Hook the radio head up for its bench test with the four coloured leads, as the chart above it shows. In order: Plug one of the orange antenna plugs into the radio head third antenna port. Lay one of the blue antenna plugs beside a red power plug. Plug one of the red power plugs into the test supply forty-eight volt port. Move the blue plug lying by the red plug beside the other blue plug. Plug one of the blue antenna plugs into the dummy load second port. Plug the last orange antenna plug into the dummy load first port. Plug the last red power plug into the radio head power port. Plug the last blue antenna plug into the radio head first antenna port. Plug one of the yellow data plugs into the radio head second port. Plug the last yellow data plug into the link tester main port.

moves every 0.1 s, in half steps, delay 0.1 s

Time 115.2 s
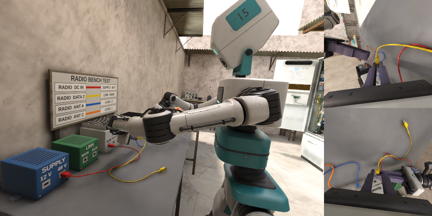C508 R477573476448579466480450416027e565544547 L467579476521550584489587452012e500531362

hold
L500500500
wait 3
R486520491
R474538481500502497500
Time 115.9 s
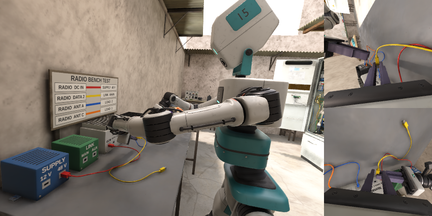C508 R476575476448579466480450416027e564545546 L467579476520550584488587452012e500530362

R477538481
R483526489
R491512495
hold
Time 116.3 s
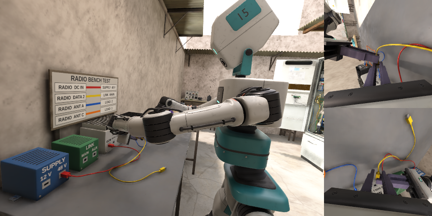C508 R472581473449579466478450416027e561548542 L467579476520550584488587452012e500530362

R500500500
R500500500500500503473
hold
R500500500500500500500
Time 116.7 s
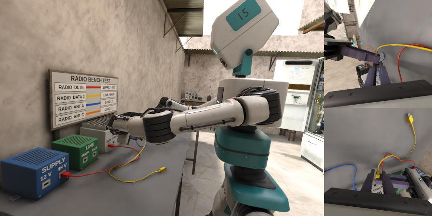C508 R472581473448579467479450416027e562548543 L467579476521550584488587452012e500530362

hold
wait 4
L500500500500500500514
hold
hold
